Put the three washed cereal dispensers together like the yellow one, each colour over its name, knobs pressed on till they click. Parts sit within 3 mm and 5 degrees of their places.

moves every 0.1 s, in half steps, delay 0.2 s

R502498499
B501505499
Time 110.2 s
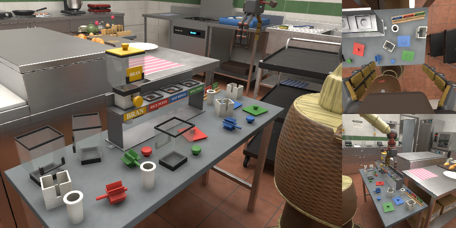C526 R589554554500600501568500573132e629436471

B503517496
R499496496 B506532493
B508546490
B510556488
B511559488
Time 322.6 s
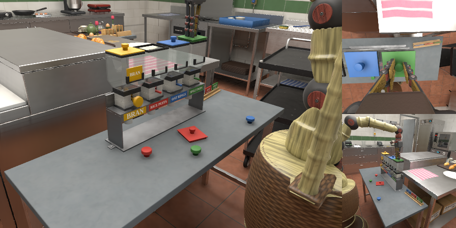C526 R524545550498600505567498574024e585469462

R503504500496500499500
hold
hold
hold
R501496499500500500514
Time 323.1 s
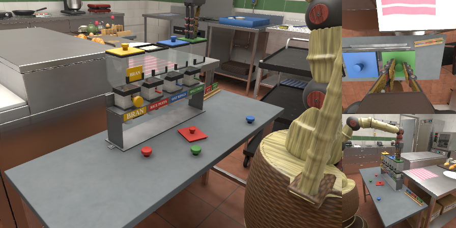C526 R524547551498600501567500574024e584470464

hold
hold
hold
hold
hold
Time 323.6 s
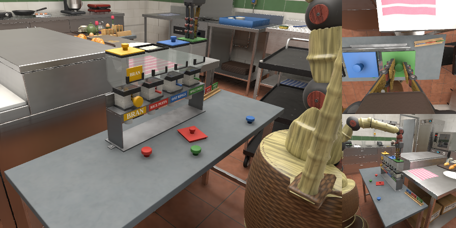C526 R524547551499600501567500574028e584470464

hold
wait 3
R503492497
R503484497
R503468492
R502456482500500500507
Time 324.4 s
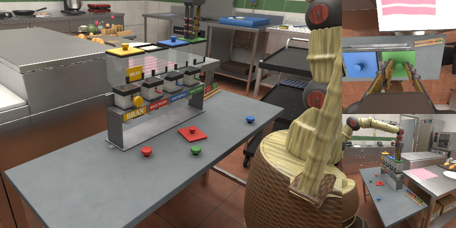C526 R524546551499600501567500574038e584470464

R502450462500498500500
R502450439500492500500
R503460414500486500500
R502472398500480500500
R502498395499474499500
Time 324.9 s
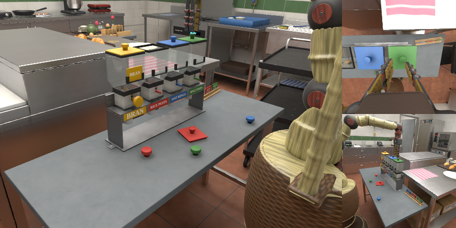C526 R524536542499600501565500576041e588465455

R502520404497472500500
R503550422497472500500
R502570439497470500500
R504592452499470499500
R503602463500470500500
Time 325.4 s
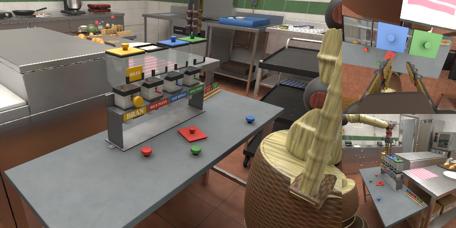C526 R524541519499600501546499589045e595462441

R503608466499472501500
R505608468499472501500
R505608468500470500500
R505608468500470500500
R503608466500470500500
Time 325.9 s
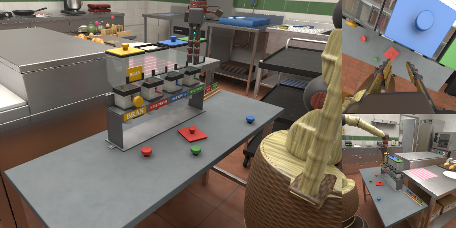C526 R524568509499600500522500598045e594464440

R503608466499472501500
R503608466499472501500
R505608468500472500500
R505610468500470500500
R505606468500470500500
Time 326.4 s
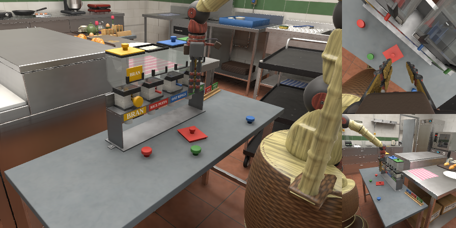C526 R524596501500600500496500600045e587469445

R502596470500474503500
R503582475500478503500
R505558482499484501500
R503536489500490500500
R501514496
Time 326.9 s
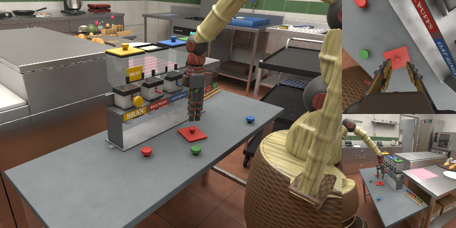C526 R524621494500600500474500596045e578475450

R503502497501498501500
Re490498507
hold
hold
hold
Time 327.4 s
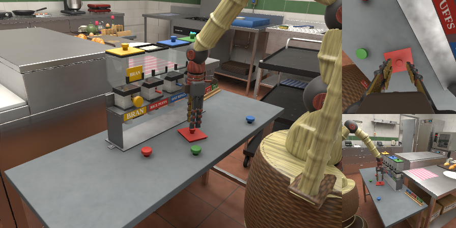C526 R524625493500600500470500596045e577476451

hold
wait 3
R501502501
R501510501
R504520501
R506528500
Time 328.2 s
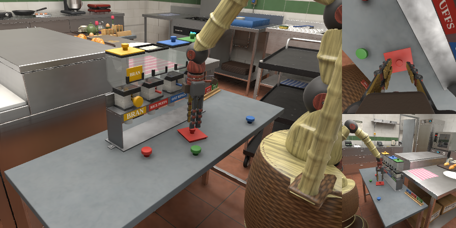C526 R524625493500600500471500596045e576476452

R504532501500500500500
R503530500
R503524500
R503514500
hold
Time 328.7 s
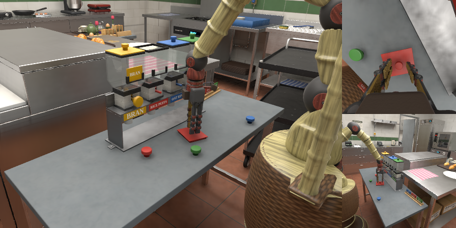C526 R524633493500600500471500596045e572480455

hold
R503498500500500500475
hold
hold
hold
hold
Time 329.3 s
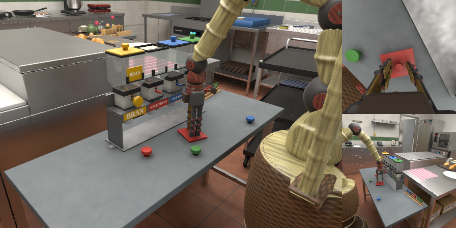C526 R524635493500600500471500596045e572481455

hold
hold
hold
hold
hold
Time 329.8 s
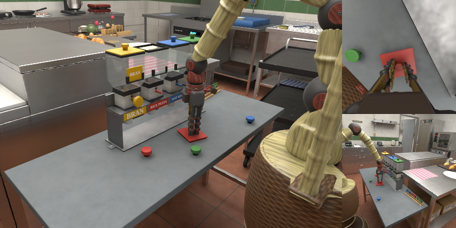C526 R524635493500600500470500596024e571481455

R501496499500500500496
hold
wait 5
R501488501
R501478501499502501500
R500454500499506501500
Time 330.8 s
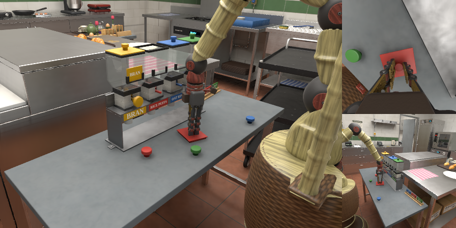C526 R524634493500600500470500596024e572480455

R499434499500512500500
R494408500501518499500
R492394500500524500500
R489386500500528500500
R490384498499530499500
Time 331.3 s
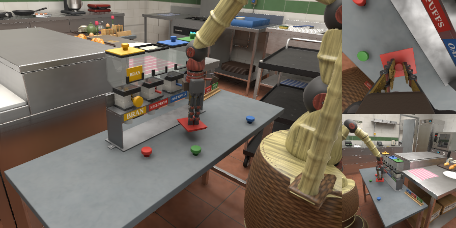C526 R523617493500600500482500598024e580473448

R489382500499532499500
R489380500499532499500
R489380500500532500500
R490382498500530500500
R489382497500530500500
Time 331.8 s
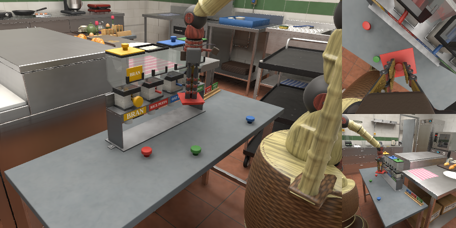C526 R520588493500600500509500600024e591465439

R487382498499530499500
R489382500499532499500
R490382501500532500500
R489382500500530500500
R486386500500530500500
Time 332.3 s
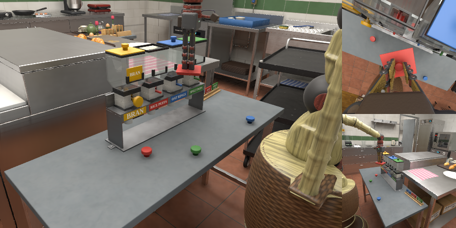C526 R517559492500600500535500594024e598461433

R473402507500530500500
R457420513500532500500
R436450523499530499500
R417476533500530500500
R407502542500530500500
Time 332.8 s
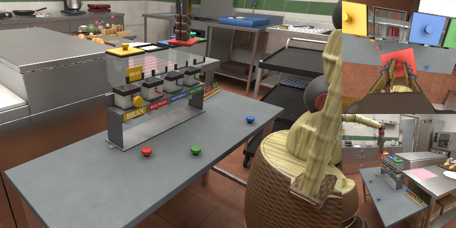C526 R508536494500600500559500581024e593461436

R406514549501530501500
R417522550501528501500
R433524546500524503500
R454520533500518503500
R471512522501510501500
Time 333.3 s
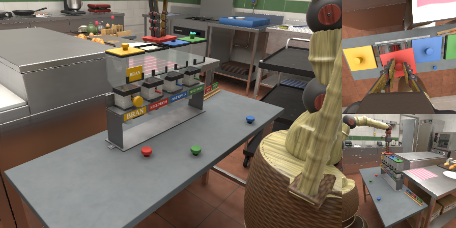C526 R486540506501600499577500564024e573468449

R489504511501504501500
R499500501501502501500
R503498500
hold
hold
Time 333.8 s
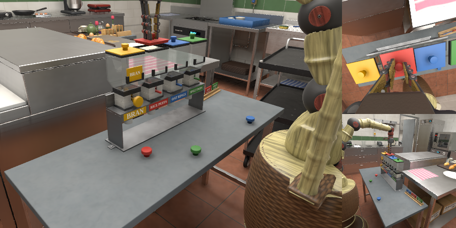C526 R482542509500600500580500560024e569471451

hold
hold
R504496501
hold
hold
hold
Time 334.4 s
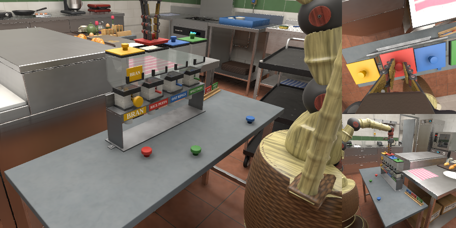C526 R481542509500600500580500560024e569471451

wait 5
R504496499
hold
hold
hold
R503498497501500501500
R503498494504500501500
R504500487506500503500
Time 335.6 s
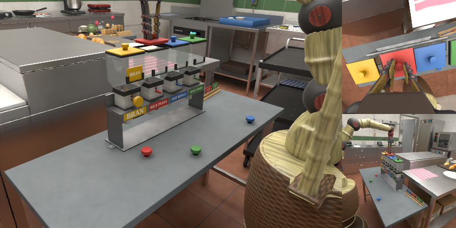C526 R481542509500600500580500560024e569471451

R503502483508500503500
R503504483508500503500
R502504484507500502500
R502504490504500501500
R503504494
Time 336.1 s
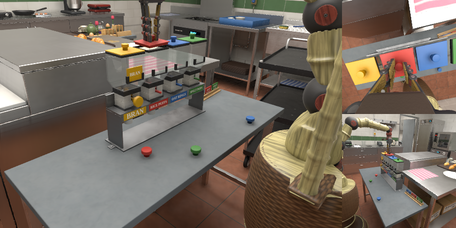C526 R481543506498600506580498560024e572468447

R503504497
R503502497
R503502497497500500500
R504502499494500500500
R504504501493500498500
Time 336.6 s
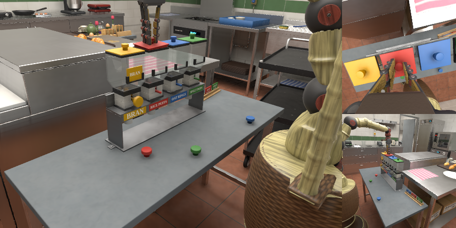C526 R481545504498600507580497560024e572468446

R503506503493500498500
R503504503494500500500
R504502501
hold
R504498499499500499500
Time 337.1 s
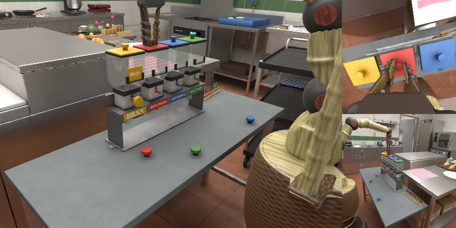C526 R481547505499600501580500560024e571469448

hold
hold
hold
R503498500501500501514
hold
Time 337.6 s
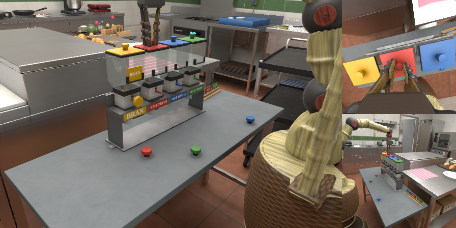C526 R481547505499600501580500560024e570470449

hold
hold
hold
hold
hold
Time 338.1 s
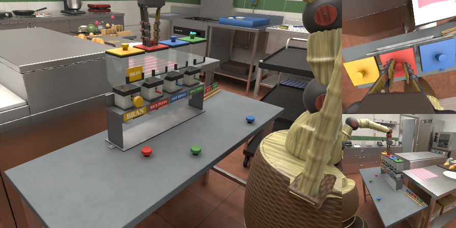C526 R481547505499600501580500560033e570470449

hold
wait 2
R504492499
R504484499
R504468501500498500500
R508454506500494500486
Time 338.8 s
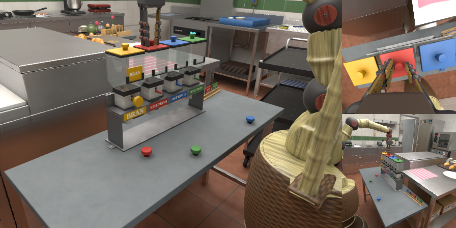C526 R481547505499600501580500560038e571470448

R517446520500488500500
R529450536500480500500
R546464559500474500500
R558478577500470500500
R568488590500470500500
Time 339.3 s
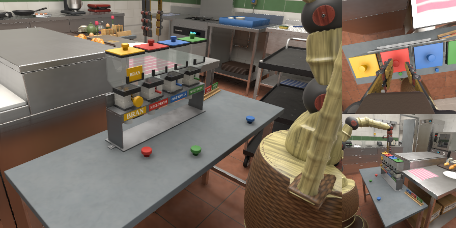C526 R485536509499600501574500568035e573469450

R571494593500470500500
R572496595500468500500
R572498595501468499500
R573498596501468499500
R572498597501468499500
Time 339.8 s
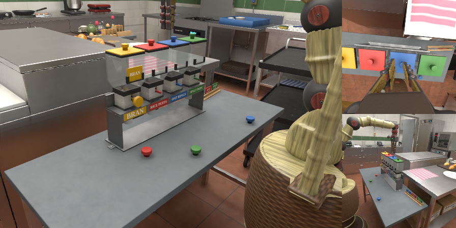C526 R501534532498600500553501585024e577470459

R572498597501468499500
R572498595503468500500
R572498595501468501500
R572496595501468501500
R572500595501470499500
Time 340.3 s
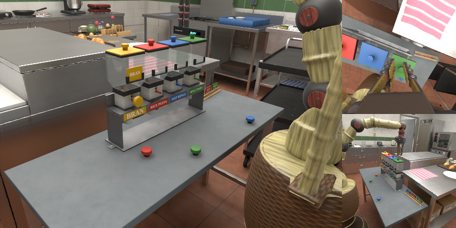C526 R518535557499600500527500596024e579474472

R571500593501470499500
R571500593501468499500
R568502590501468499500
R560514579503468500500
R547534563503468500500
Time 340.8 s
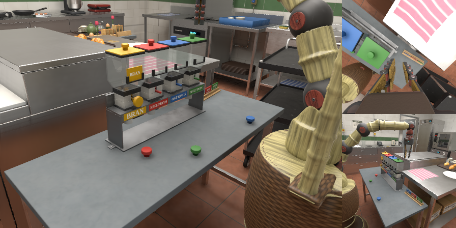C526 R536535581499600500499500600024e582485490

R532560539503468500500
R518582519501468499500
R507600504501468499500
R501610499501468499500
R499616496500470500500
